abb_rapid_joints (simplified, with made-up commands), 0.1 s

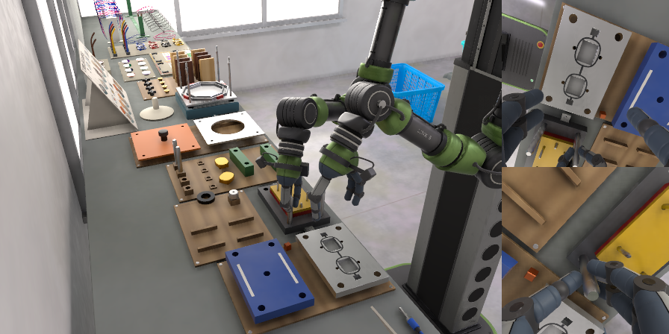R joints -27 10 98 13 -76 157, 505 15 78, -6 -7 -100, -64 -77 10, 4, tips 0 -11 145, 12 10 146, -12 9 146. L joints -13 -2 127 -18 -88 -157, 467 165 166, 0 0 -100, 97 26 0, 87, tips 0 53 145, 12 -51 147, -12 -51 147. Torso joints 686. Base. Camera 884 830 737, -28 -81 -52, -94 34 -3
T_ROB_R: MoveAbsJ [-26.9,9.8,98.0,13.4,-75.9,157.1], v10, fine, tool0;
T_ROB_R: g_MoveTo 4.0;
T_ROB_R: Set_thumb [0.0,-11.4,144.5];
T_ROB_R: Set_index [11.5,10.2,146.3];
T_ROB_R: Set_middle [-11.5,9.3,145.8];
T_ROB_L: MoveAbsJ [-13.1,-2.2,127.1,-17.5,-88.4,-157.2], v10, fine, tool0;
T_ROB_L: g_MoveTo 87.0;
T_ROB_L: Set_thumb [0.0,52.8,145.0];
T_ROB_L: Set_index [11.5,-51.4,146.7];
T_ROB_L: Set_middle [-11.5,-51.4,146.7];
Set_torso [686.2];
Set_base [0.0,0.0,0.0];

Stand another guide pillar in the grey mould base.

T_ROB_R: MoveAbsJ [-26.9,10.0,98.4,13.4,-76.5,157.0], v20, fine, tool0;
T_ROB_R: g_MoveTo 18.9;
T_ROB_R: Set_thumb [0.0,-19.0,145.5];
T_ROB_R: Set_index [11.5,18.3,146.2];
T_ROB_R: Set_middle [-11.5,18.4,146.8];
T_ROB_L: g_MoveTo 87.7;
T_ROB_L: Set_thumb [0.0,52.9,145.0];
T_ROB_L: Set_index [11.5,-51.2,146.7];
T_ROB_L: Set_middle [-11.5,-52.0,146.6];
Set_base [-0.2,-0.1,0.0];
